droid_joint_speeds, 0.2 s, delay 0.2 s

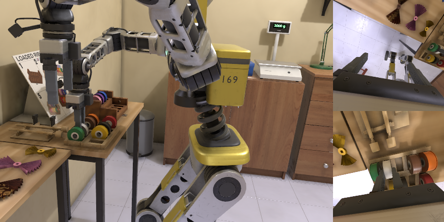R joints 90 31 -103 107 -94 77 -93, 399 -92 61, 0 0 -100, -18 -98 0, 20. L joints -28 132 43 117 125 -80 48, 363 233 268, 0 0 -100, 0 -100 0, 110. Torso joints 365. Base. Camera 160 914 458, -6 -95 -31, -100 4 6

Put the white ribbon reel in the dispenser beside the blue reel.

[0.23, 0.11, 0.17, 0.11, 0.26, 0.22, -0.05, 1.00, 0.00, 0.00, 0.00, 0.00, 0.00, 0.00, 0.00, 0.00, 0.000, 0.000, 0.000, 0.00]
